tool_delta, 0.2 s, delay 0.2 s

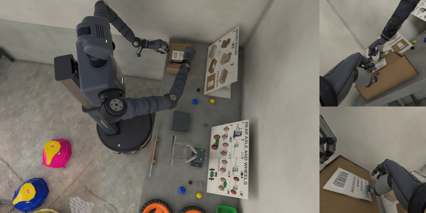R 199 1277 908, 15 81 57, 21 -59 78, 18, tips 13 24 124, 15 69 125, 6 44 75, -10 41 66, -22 40 59. L 40 1291 918, 72 69 -9, -69 72 9, 16, tips 15 -31 124, 21 -62 126, 4 -62 125, -13 -62 122, -27 -65 109. Base. Camera 1386, 0 94 35, 100 0 0

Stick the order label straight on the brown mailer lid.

R518491504500499500517t494483500i500499500m500499500r500500500l500500499 L499524524500500500501t500501500i500500500m500500500r500500500 B500500500
